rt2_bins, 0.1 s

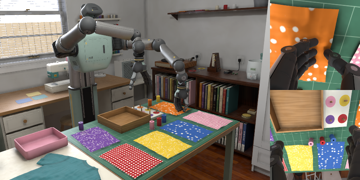R 559 22 245, 0 0 -100, 0 100 0, 126, tips 0 -75 145, 23 74 147, 0 74 147, -23 74 147. L 639 338 19, -2 0 -100, 100 1 -2, 12, tips 0 27 146, 23 -3 147, 0 -3 147, -23 -3 147. Base. Camera 1640 -982 624, -72 64 -27, 67 74 -4

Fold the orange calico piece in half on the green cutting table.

0 128 128 128 128 128 128 0 128 128 128 128 128 128 128 128 128 128 128 128 128 128 128 128 128 128 255 128 118 124 128 132 126 128 132 126 128 132 126 128 128 128
